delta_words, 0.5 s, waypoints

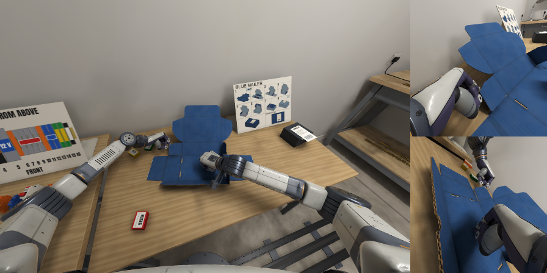R -2 599 379, -14 96 23, -75 -26 61, 0, tips 21 44 80, 17 47 124, 6 43 74, -10 40 66, -23 38 60. L -197 585 506, 59 81 -4, -35 20 -92, 0, tips 21 -44 80, 17 -47 124, 6 -43 75, -10 -40 66, -22 -39 59. Base. Head 0 45. Camera 615, 0 71 71, 100 0 0

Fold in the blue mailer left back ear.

R down 8 near 1 tipnear 1t500500500i499505502m500500500r500500500l500500500 L right 20 up 32 near 47 tipaway 10 cw 6 tipleft 11t500500500i500498501m500500500r500500501l500500500 B500500500
